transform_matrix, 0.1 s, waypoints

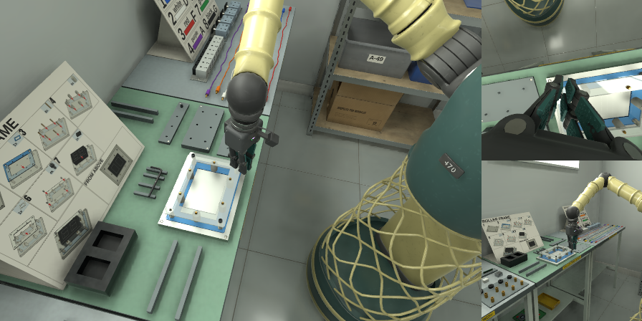R 628 -231 928, -1 0 -100, 86 51 -1, 8. Base. Camera 843 234 1568, -26 -57 -77, -94 34 6
matrix: -0.508 0.861 -0.010 0.628 0.861 0.508 0.001 -0.231 0.006 -0.008 -1.000 0.928; gripper: 0.008
base: 0.000 0.000 0.000

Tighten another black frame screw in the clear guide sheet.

matrix: -0.086 0.996 -0.005 0.633 0.996 0.086 0.002 -0.230 0.002 -0.005 -1.000 0.928; gripper: 0.000
